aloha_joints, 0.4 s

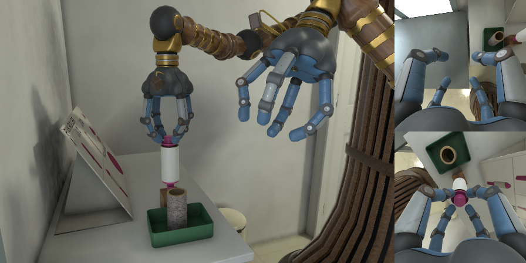R joints -22 68 -50 42 45 -97 106, 745 258 223, 0 0 -100, 59 -81 0, 41, tips 0 -30 179, 30 0 179, 0 31 179, -30 0 179. L joints 88 34 -72 138 27 -115 155, 544 481 301, 43 22 -88, 78 -57 24, 78, tips 0 49 179, 48 0 179, 0 -49 178, -49 0 179. Torso joints 501. Camera 698 944 394, -4 -97 -23, -100 4 0
[1.537, 0.596, -1.249, 2.408, 0.476, -2.012, 2.706, 0.40, 0.000, 0.049, 0.179, 0.048, 0.000, 0.179, 0.000, -0.049, 0.178, -0.049, 0.000, 0.179, -0.377, 1.189, -0.869, 0.732, 0.790, -1.689, 1.857, 0.21, 0.000, -0.030, 0.179, 0.030, 0.000, 0.179, 0.000, 0.031, 0.179, -0.030, 0.000, 0.179, 0.501]

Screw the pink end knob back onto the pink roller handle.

[1.537, 0.596, -1.249, 2.407, 0.476, -2.011, 2.706, 0.40, 0.000, 0.049, 0.179, 0.049, 0.000, 0.179, 0.000, -0.049, 0.178, -0.049, 0.000, 0.179, -0.360, 1.199, -0.909, 0.746, 0.835, -1.684, 1.317, 0.21, 0.000, -0.030, 0.179, 0.030, 0.000, 0.179, 0.000, 0.030, 0.178, -0.031, 0.000, 0.179, 0.501]
